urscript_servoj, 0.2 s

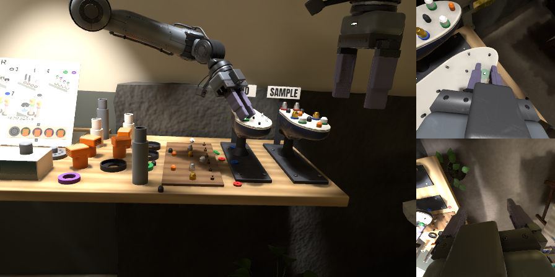R joints 20 -6 -16 82 0 -103 17, 525 -101 285, 0 0 -100, 0 -100 0, 94. L joints -11 6 20 90 -63 -35 -4, 420 235 179, 48 -50 -73, -72 -69 0, 22. Torso joints 710. Base. Camera 239 -600 345, 10 96 -27, 99 -8 6
servoj([0.3412, -0.1006, -0.2716, 1.4355, -0.0068, -1.7906, 0.2957]) # right
rq_move(0) # right
servoj([-0.1839, 0.1047, 0.3457, 1.5700, -1.0941, -0.6092, -0.0698]) # left
rq_move(196) # left
set_torso([0.710])
set_base([0.000, 0.000, 0.0000])

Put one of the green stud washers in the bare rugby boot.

servoj([-0.1854, 0.1060, 0.3469, 1.5677, -1.0937, -0.6063, -0.0723]) # left
rq_move(168) # left
